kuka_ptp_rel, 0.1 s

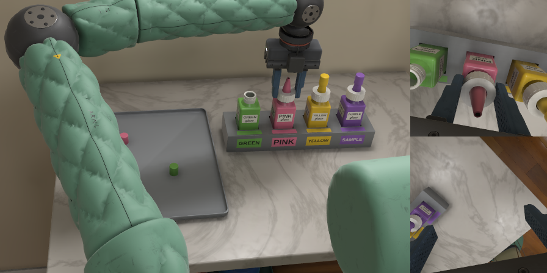R joints 118 46 -96 98 -69 101 -107, 760 -237 281, 0 0 -100, -34 -94 0, 110. L joints 111 37 -102 104 106 -87 73, 754 105 132, -1 0 -100, 15 -99 -1, 39. Torso joints 504. Camera -261 214 829, 77 5 -64, 10 -99 4

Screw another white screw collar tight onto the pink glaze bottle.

R: PTP_REL {A1 -0.10, A2 0.04, A3 -0.05, A4 0.11, A5 -0.08, A6 -0.12, A7 0.03}
L: PTP_REL {A1 -0.62, A2 0.11, A3 0.62, A4 0.08, A5 -0.48, A6 -0.30, A7 -9.33}
L: GRIP(30.6)
SET_torso({t1 1.9})
